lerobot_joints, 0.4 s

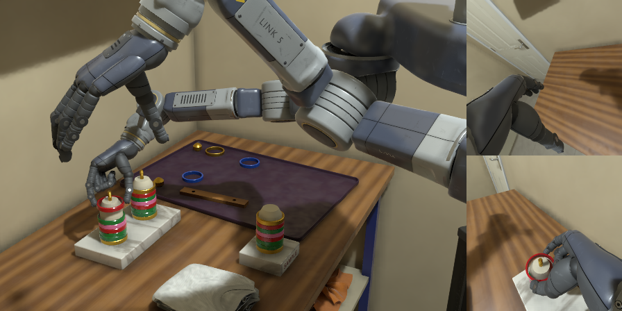R joints 81 69 -82 47 120 -66 -29, 493 -516 128, 7 61 -79, 99 -12 0, 35, tips 16 13 125, 15 82 125, 6 44 66, -10 42 58, -22 41 53. L joints -65 95 44 75 -77 -98 -5, 513 -39 452, 0 0 -100, -100 0 0, 96, tips 15 12 123, 21 -106 124, 4 -106 125, -13 -107 122, -28 -104 102. Torso joints 654. Base. Camera 571 643 721, -27 -88 -40, -95 30 -1
{"right_j1.pos": 81.1, "right_j2.pos": 68.5, "right_j3.pos": -81.5, "right_j4.pos": 47.3, "right_j5.pos": 119.6, "right_j6.pos": -66.1, "right_j7.pos": -29.3, "right_grip.pos": 37, "right_thumb_x.pos": 15.9, "right_thumb_y.pos": 12.7, "right_thumb_z.pos": 124.5, "right_index_x.pos": 14.9, "right_index_y.pos": 81.7, "right_index_z.pos": 125.3, "right_middle_x.pos": 6.3, "right_middle_y.pos": 43.8, "right_middle_z.pos": 65.8, "right_ring_x.pos": -10.5, "right_ring_y.pos": 42.0, "right_ring_z.pos": 57.9, "right_little_x.pos": -21.7, "right_little_y.pos": 41.3, "right_little_z.pos": 52.6, "left_j1.pos": -65.4, "left_j2.pos": 95.0, "left_j3.pos": 44.4, "left_j4.pos": 74.6, "left_j5.pos": -76.7, "left_j6.pos": -98.4, "left_j7.pos": -5.5, "left_grip.pos": 100, "left_thumb_x.pos": 15.1, "left_thumb_y.pos": 12.0, "left_thumb_z.pos": 123.1, "left_index_x.pos": 21.1, "left_index_y.pos": -105.7, "left_index_z.pos": 124.2, "left_middle_x.pos": 4.0, "left_middle_y.pos": -106.2, "left_middle_z.pos": 125.3, "left_ring_x.pos": -12.5, "left_ring_y.pos": -106.9, "left_ring_z.pos": 121.5, "left_little_x.pos": -28.1, "left_little_y.pos": -104.4, "left_little_z.pos": 102.2, "t1.pos": 653.8, "forward.pos": 0.0, "left.pos": 0.0, "turn_left.pos": 0.0}

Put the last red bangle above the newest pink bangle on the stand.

{"right_j1.pos": 80.0, "right_j2.pos": 66.3, "right_j3.pos": -80.9, "right_j4.pos": 44.7, "right_j5.pos": 118.9, "right_j6.pos": -65.8, "right_j7.pos": -31.9, "right_grip.pos": 21, "right_thumb_x.pos": 15.4, "right_thumb_y.pos": 19.0, "right_thumb_z.pos": 123.8, "right_index_x.pos": 15.7, "right_index_y.pos": 76.5, "right_index_z.pos": 125.3, "right_middle_x.pos": 6.3, "right_middle_y.pos": 43.9, "right_middle_z.pos": 66.2, "right_ring_x.pos": -10.6, "right_ring_y.pos": 42.2, "right_ring_z.pos": 57.8, "right_little_x.pos": -21.4, "right_little_y.pos": 41.3, "right_little_z.pos": 52.4, "left_j1.pos": -65.5, "left_j2.pos": 94.9, "left_j3.pos": 44.4, "left_j4.pos": 74.7, "left_j5.pos": -76.7, "left_j6.pos": -98.4, "left_j7.pos": -5.6, "left_grip.pos": 100, "left_thumb_x.pos": 15.1, "left_thumb_y.pos": 12.0, "left_thumb_z.pos": 123.1, "left_index_x.pos": 21.1, "left_index_y.pos": -105.7, "left_index_z.pos": 124.2, "left_middle_x.pos": 4.0, "left_middle_y.pos": -106.2, "left_middle_z.pos": 125.3, "left_ring_x.pos": -12.5, "left_ring_y.pos": -106.9, "left_ring_z.pos": 121.5, "left_little_x.pos": -28.1, "left_little_y.pos": -104.4, "left_little_z.pos": 102.2, "t1.pos": 653.8, "forward.pos": 0.1, "left.pos": -0.1, "turn_left.pos": 0.0}
